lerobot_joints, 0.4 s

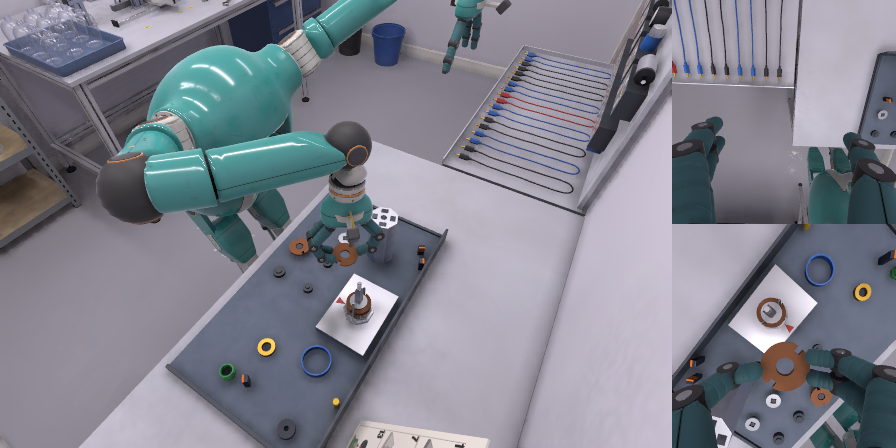R joints 137 69 -96 100 -73 91 13, 517 -207 144, 7 -13 -99, -72 -69 5, 41, tips 0 -29 129, 12 28 130, -12 29 130. L joints 146 84 -88 81 -66 115 -58, 485 348 301, 0 0 -100, 0 -100 0, 126, tips 0 75 145, 12 -74 147, -12 -74 147. Torso joints 393. Base. Camera 748 -564 728, -38 54 -76, 83 55 -2
{"right_j1.pos": 137.4, "right_j2.pos": 69.1, "right_j3.pos": -96.0, "right_j4.pos": 100.4, "right_j5.pos": -72.5, "right_j6.pos": 90.9, "right_j7.pos": 13.0, "right_grip.pos": 32, "right_thumb_x.pos": 0.0, "right_thumb_y.pos": -29.4, "right_thumb_z.pos": 129.3, "right_index_x.pos": 11.5, "right_index_y.pos": 27.9, "right_index_z.pos": 130.2, "right_middle_x.pos": -11.5, "right_middle_y.pos": 28.9, "right_middle_z.pos": 130.4, "left_j1.pos": 145.7, "left_j2.pos": 84.0, "left_j3.pos": -87.5, "left_j4.pos": 81.2, "left_j5.pos": -65.8, "left_j6.pos": 115.2, "left_j7.pos": -57.8, "left_grip.pos": 100, "left_thumb_x.pos": 0.0, "left_thumb_y.pos": 75.1, "left_thumb_z.pos": 145.5, "left_index_x.pos": 11.5, "left_index_y.pos": -74.1, "left_index_z.pos": 146.5, "left_middle_x.pos": -11.5, "left_middle_y.pos": -74.1, "left_middle_z.pos": 146.5, "t1.pos": 393.4, "forward.pos": 0.0, "left.pos": 0.0, "turn_left.pos": 0.0}

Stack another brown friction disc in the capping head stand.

{"right_j1.pos": 137.3, "right_j2.pos": 68.7, "right_j3.pos": -98.4, "right_j4.pos": 94.5, "right_j5.pos": -78.8, "right_j6.pos": 88.8, "right_j7.pos": 8.3, "right_grip.pos": 21, "right_thumb_x.pos": 0.0, "right_thumb_y.pos": -23.9, "right_thumb_z.pos": 127.5, "right_index_x.pos": 11.5, "right_index_y.pos": 24.9, "right_index_z.pos": 128.5, "right_middle_x.pos": -11.5, "right_middle_y.pos": 24.5, "right_middle_z.pos": 129.0, "left_j1.pos": 145.7, "left_j2.pos": 84.0, "left_j3.pos": -87.5, "left_j4.pos": 81.2, "left_j5.pos": -65.8, "left_j6.pos": 115.2, "left_j7.pos": -57.8, "left_grip.pos": 100, "left_thumb_x.pos": 0.0, "left_thumb_y.pos": 75.1, "left_thumb_z.pos": 145.5, "left_index_x.pos": 11.5, "left_index_y.pos": -74.1, "left_index_z.pos": 146.5, "left_middle_x.pos": -11.5, "left_middle_y.pos": -74.1, "left_middle_z.pos": 146.5, "t1.pos": 393.5, "forward.pos": -0.1, "left.pos": -0.1, "turn_left.pos": 0.0}
